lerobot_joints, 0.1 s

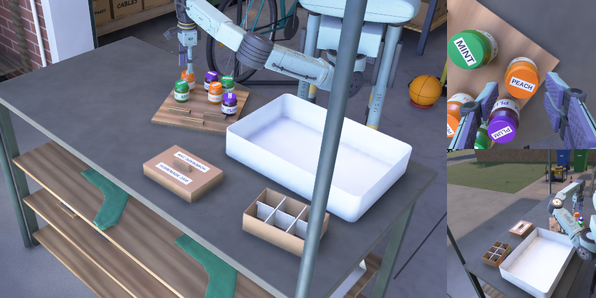R joints 47 114 88 79 67 97 -75, 232 -566 117, 0 0 -100, -79 -61 0, 57. Torso joints 604. Base. Camera 1828 72 957, -78 -24 -58, -31 95 3
{"j1.pos": 47.0, "j2.pos": 113.6, "j3.pos": 87.6, "j4.pos": 79.1, "j5.pos": 67.3, "j6.pos": 96.5, "j7.pos": -75.3, "grip.pos": 47, "t1.pos": 604.2, "forward.pos": 0.0, "left.pos": 0.0, "turn_left.pos": 0.0}

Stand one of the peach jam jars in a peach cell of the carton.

{"j1.pos": 47.0, "j2.pos": 113.5, "j3.pos": 87.7, "j4.pos": 79.2, "j5.pos": 67.4, "j6.pos": 96.3, "j7.pos": -75.3, "grip.pos": 47, "t1.pos": 604.1, "forward.pos": -0.3, "left.pos": -0.1, "turn_left.pos": 0.0}
